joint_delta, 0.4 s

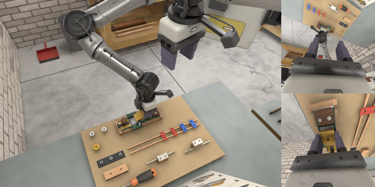R joints 75 34 -116 119 60 -68 -51, 359 -126 89, 1 -1 -100, 57 82 -1, 37. L joints 118 17 -95 101 117 -89 -29, 439 -1 502, 0 0 -100, 93 -36 0, 52. Torso joints 463. Base. Camera 807 115 808, -56 -33 -76, -52 86 0

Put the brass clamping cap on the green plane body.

R490494493486489510500494 B500500500
